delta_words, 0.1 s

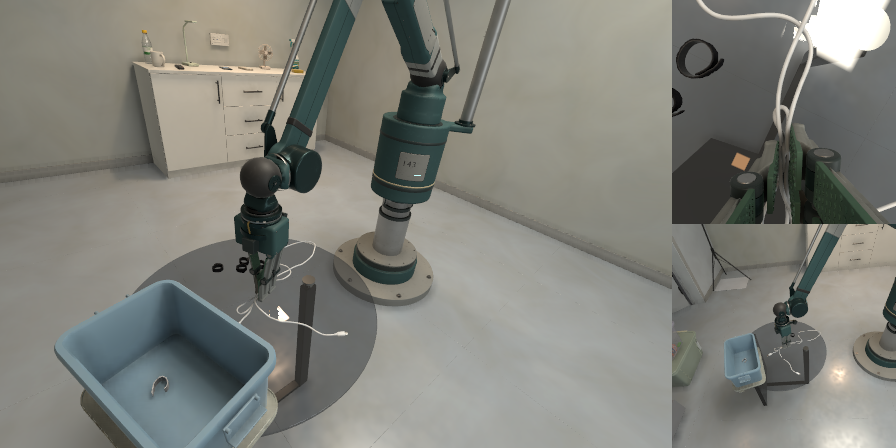R -130 560 598, 0 100 0, 92 0 -40, 9. Camera 582, 5 51 86, 99 -10 0

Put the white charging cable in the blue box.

R right 1 up 11 tipaway 0 close 4
